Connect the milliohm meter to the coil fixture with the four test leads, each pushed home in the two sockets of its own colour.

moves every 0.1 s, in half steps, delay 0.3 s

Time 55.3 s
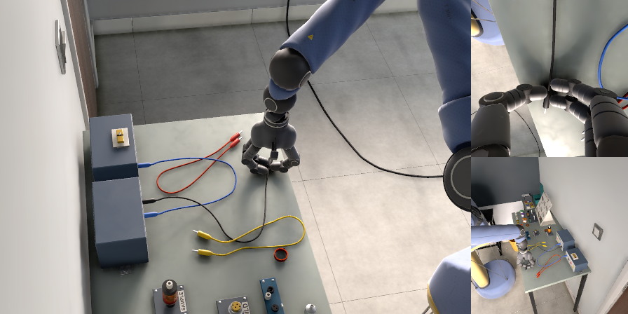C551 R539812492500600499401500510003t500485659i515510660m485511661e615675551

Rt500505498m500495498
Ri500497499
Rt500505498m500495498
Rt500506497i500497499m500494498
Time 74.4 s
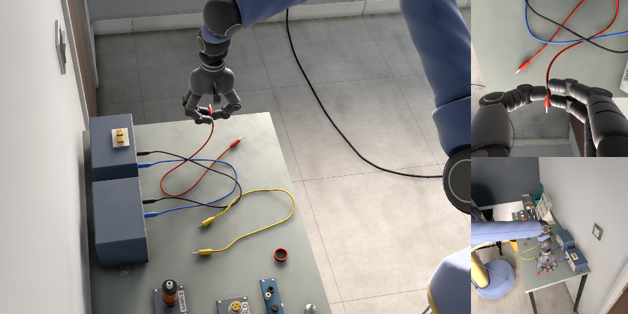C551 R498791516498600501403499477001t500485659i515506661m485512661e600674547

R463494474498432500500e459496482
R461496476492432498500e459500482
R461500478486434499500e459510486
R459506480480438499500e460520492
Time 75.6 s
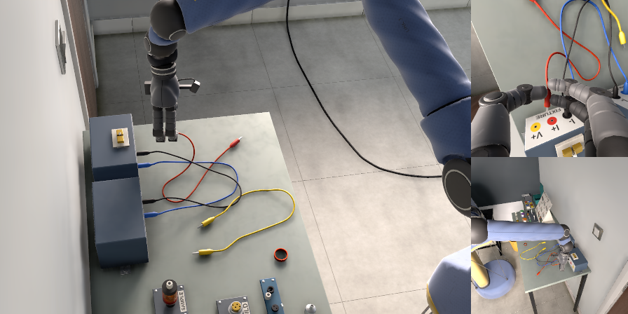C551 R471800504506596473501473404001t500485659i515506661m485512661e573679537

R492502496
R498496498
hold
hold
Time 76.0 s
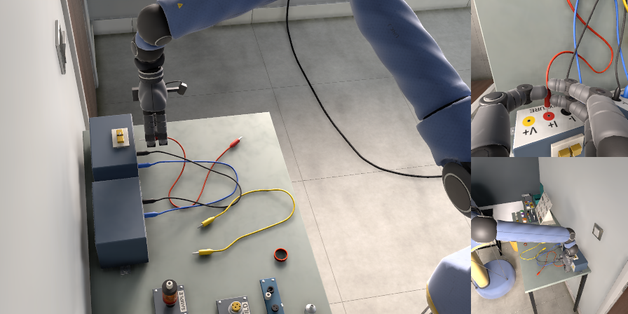C551 R466803504506596471511471405001t500485659i515506661m485512661e568681535

R502498498
hold
hold
hold
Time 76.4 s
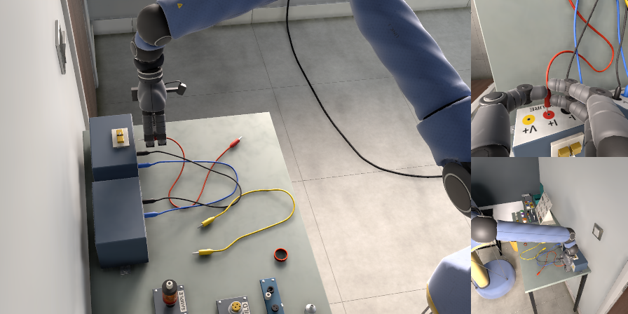C551 R465803504506596471511471405001t500485659i515506661m485512661e568681535

hold
R504496500
R506496500
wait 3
R500500498498494504500
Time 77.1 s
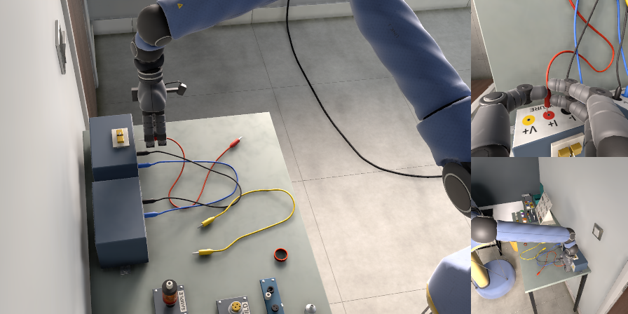C551 R466803504506596471510471405001t500485659i515506661m485512661e568681535

R498502496498486506500
R498502498498488506500
R496498496500492504500
R494498496
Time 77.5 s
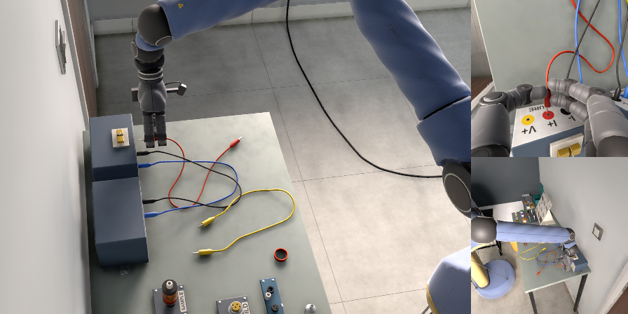C551 R465803504505596471516470406001t500485659i515506661m485512661e568681535

R490496497
R490498497
R492496496
R496496498
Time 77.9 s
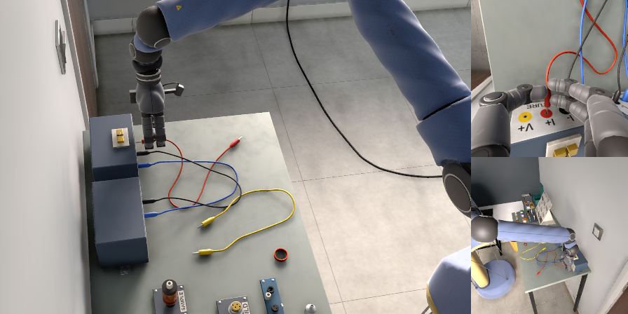C551 R463804503505596471519471406001t500485659i515506661m485512661e566681534

hold
hold
hold
R500496500498492502500
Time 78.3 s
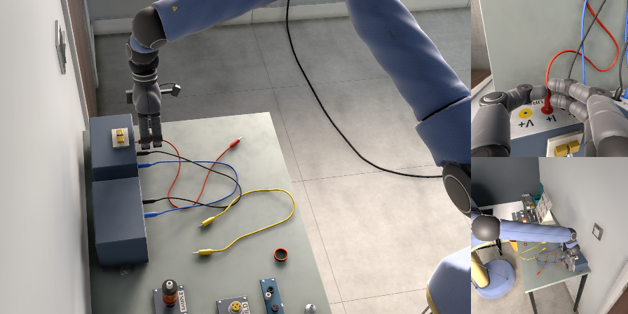C551 R462804503505596471519471406001t500485659i515506661m485512661e565681533

R498496500498484506500
R498496500498482506500
R498496498500484506500
R498496498500490504500
R496496496m500496498
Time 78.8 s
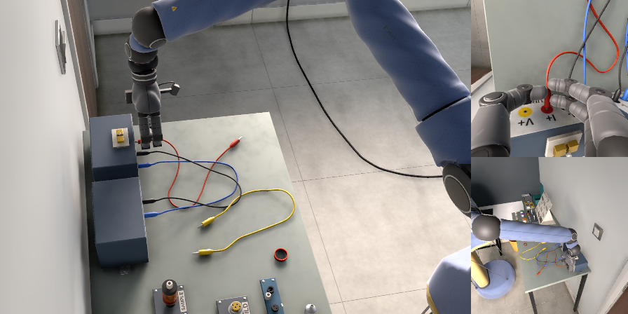C551 R461804503504595471527471408001t500485659i515506661m485511661e565680532

R494494496
R492494496
R488494495
R486494495
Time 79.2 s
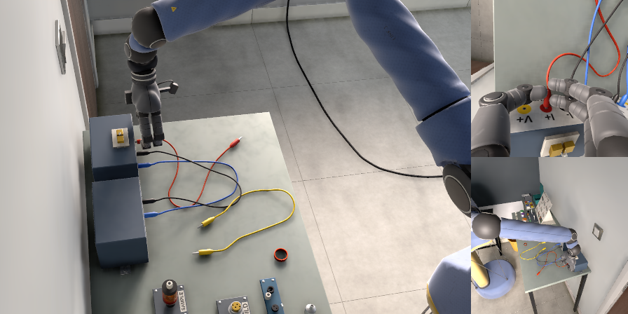C551 R461804503504596471533471410001t500485659i515506661m485511661e564680532

R486494497
R486494497
R488496497t500504498i500495497
Rm500495498
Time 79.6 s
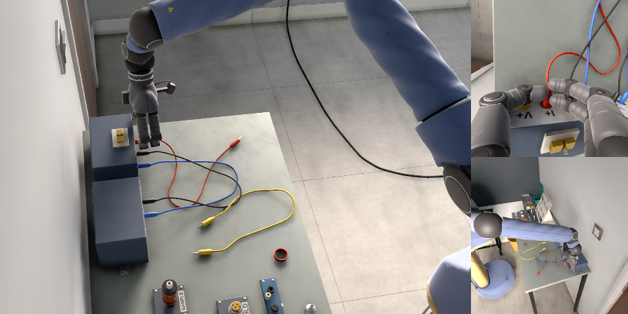C551 R459803503504596471532471410001t500485659i515507662m485511661e562679530

Rt500505497i500494496
hold
Ri500493496m500494497
hold
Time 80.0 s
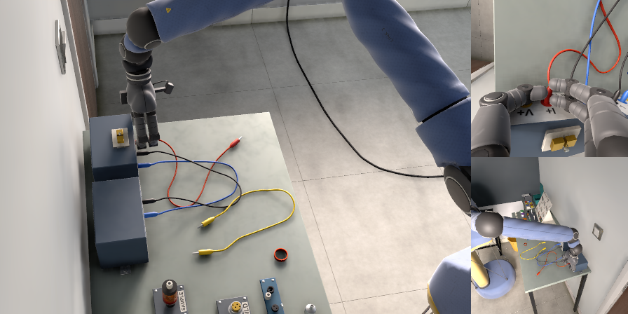C551 R458803503504596471533471410001t500486658i515508661m485511661e561680530

R490494497t500506497i500492496m500493497
R488494497
R486494495t500507496i500491495m500492496
hold
Rt500508496
hold
Rt500509494i500490494m500491495
hold
Rt500510494i500489494m500490495
hold
Rt500511493i500488493m500489494
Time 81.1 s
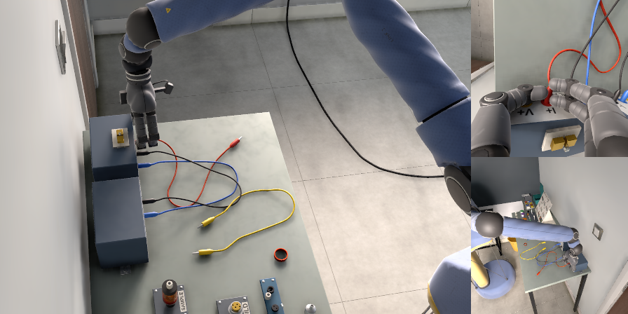C551 R458803503504596471532471410001t500486659i515508661m485511661e561680529

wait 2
R496496498t500512492i500487492m500488493
R506496500500498500500
R508496500
Rt500514491i500486492m500487493
hold
R506494498
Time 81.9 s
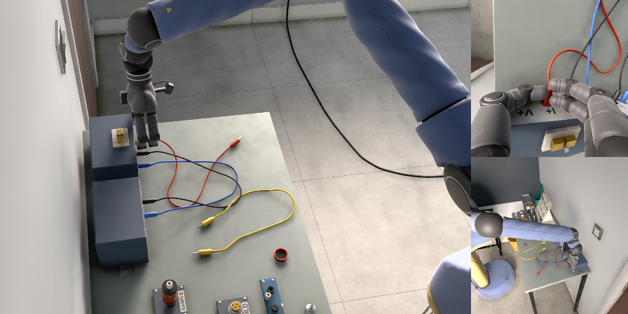C551 R458804503504596471533471410000t500486659i515507661m485510660e562679530

Rt500515490i500485491m500486492
hold
Rt500517489m500485492
hold
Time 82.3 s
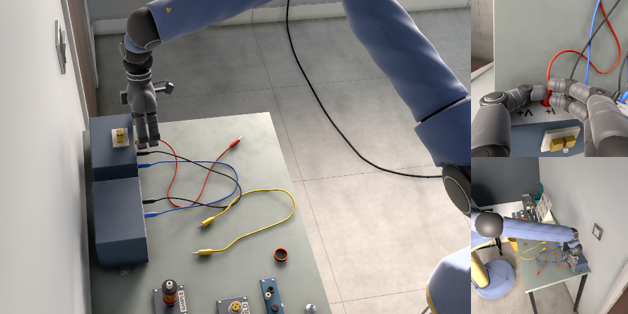C551 R458803503505595471533471410000t500486659i515506661m485510660e562679530

hold
Rt500511492i500492493m500491494
R502496500t500500497i500506497m500503497
Rt500491500i500512498m500511499
Rt500489501i500514499m500513500
Rt500490501i500513500m500511501
Rt500496500i500507501m500505501
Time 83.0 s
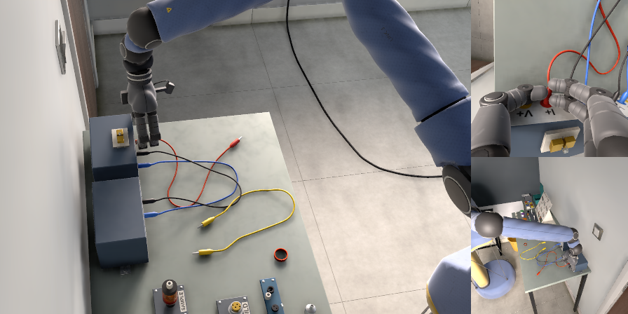C551 R459803503505595471533471410003t500485658i515510660m485512659e562679530

Ri500502501m500501500
R504496498t500501500
hold
hold
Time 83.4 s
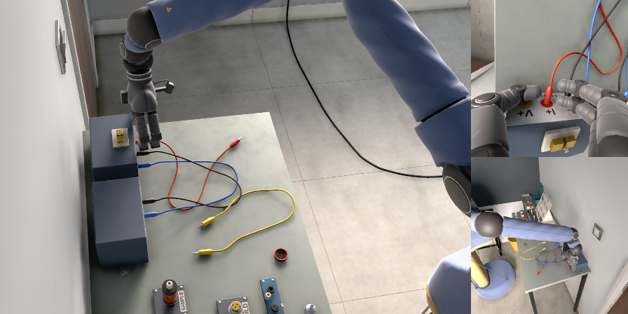C551 R458803503505595471533471410025t500475659i515523660m485523660e562679530

hold
R504494500
R506484504
R510470507
R518446505504498502500
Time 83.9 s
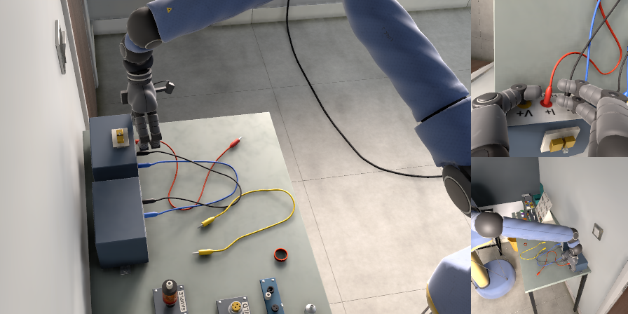C551 R459803503505595471533471410024t500476659i515522660m485523660e562679530

R526430497508496504500e523452489
R535432474516494507500
R542448456524494509500
R543468448529494511500
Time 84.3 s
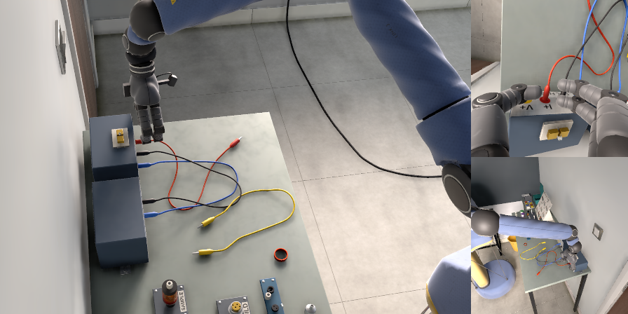C551 R461794504504596473535474410024t500476659i515522660m485523660e567672530

R545480446527494513500
R549488439525494513500
R556490431523492511500
R562490421514490507500
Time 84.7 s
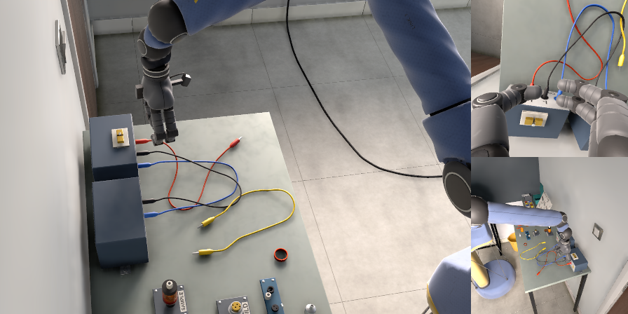C551 R470787494496600492540494408024t500476659i515522660m485523660e575661527

R566492416504488502500e508482492
R568496416500488498500e504488494
R568502414498488496500e498494494
R568508414496488492500
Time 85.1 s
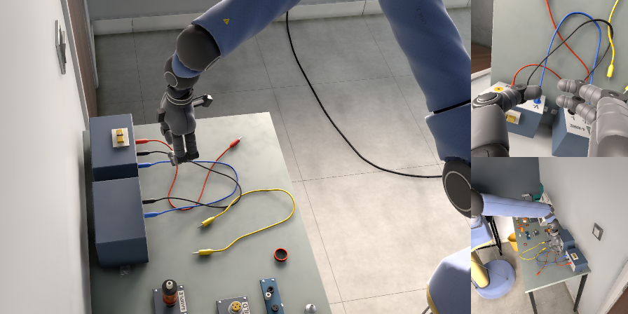C551 R482786479491600503546507411024t500476659i515522660m485523660e578654524

R566514418495488488500
R560534425495490486500
R553552435497490488500
R538566454498492492500
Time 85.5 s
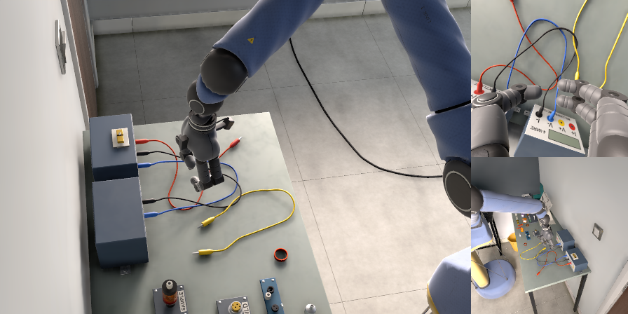C551 R496788461494600502554504416024t500476659i515522660m485523660e577652522

R525566471
R513552485498498500500e470532504
R508534494498498500500e480522503
R504516498
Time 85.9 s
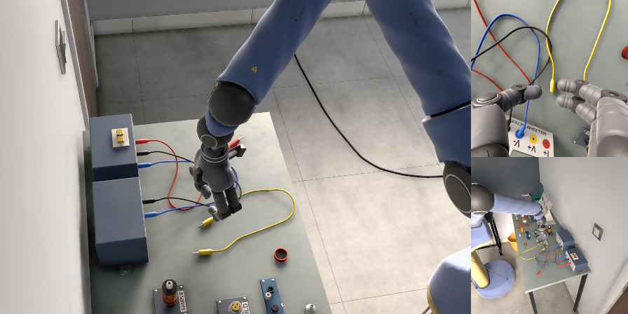C551 R504801451500600501558501419024t500476659i515522660m485523660e567657519

R502506498
hold
R502500500
R502498500
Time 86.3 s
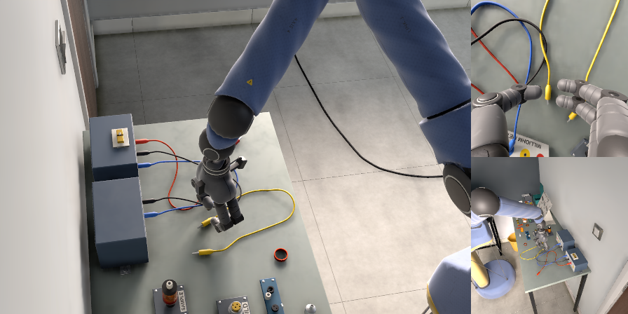C551 R504806450500600500559500419024t500476659i515522660m485523660e564659519

hold
hold
R502504502500478500500t500501500i500499500m500499500
R504512504500460500500t500503499i500497499m500497499
R504518502502464500500t500501499i500499499m500499499
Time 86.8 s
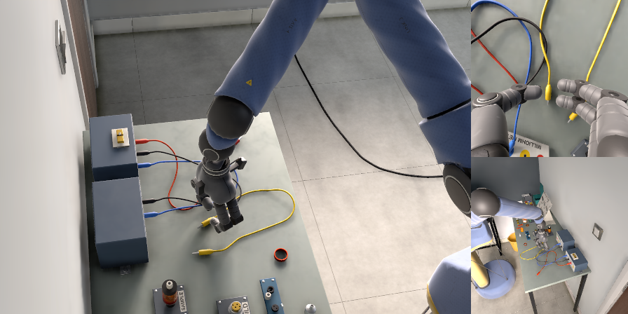C551 R504807450500600500559500419024t500476659i515522660m485523660e564660519

R502520500502480500500t500503499i500497499m500497499
R500516498t500501500i500499500m500499500
R502512498t500502499i500497499m500498499
Rt500499501i500501501m500500501
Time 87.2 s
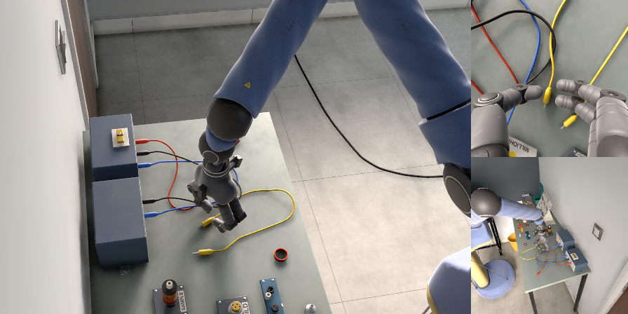C551 R504810451501600501575500434020t500478658i515521659m485521659e562660517

hold
hold
hold
Rt500505500i500495500m500495500
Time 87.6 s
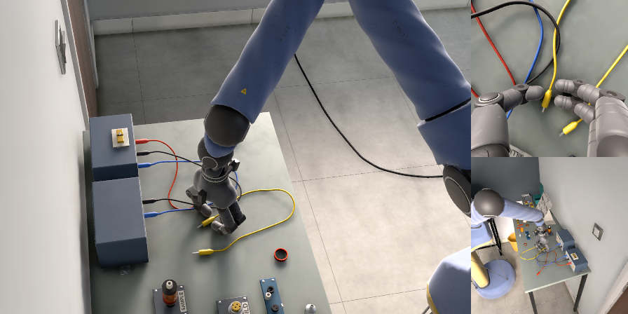C551 R504812450501600501576500435018t500479658i515519659m485520659e561661517

hold
Rt500505500i500495500m500495500
Rt500504500i500495500m500495500
Rt500503500i500495500m500495500
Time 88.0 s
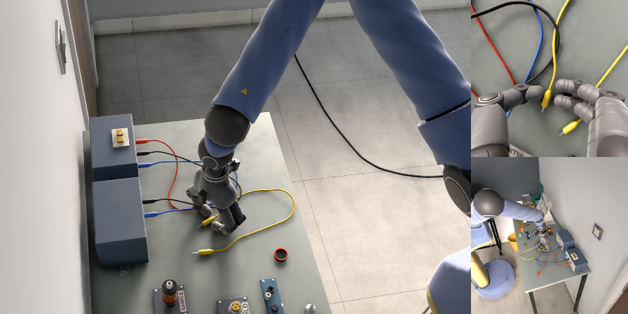C551 R504812450501600501576500435014t500481659i515517660m485517660e561661517

Rt500503500i500495500m500495500
Rt500504500i500495500m500495500
Rt500499500i500494500m500500499
Ri500494499m500501499
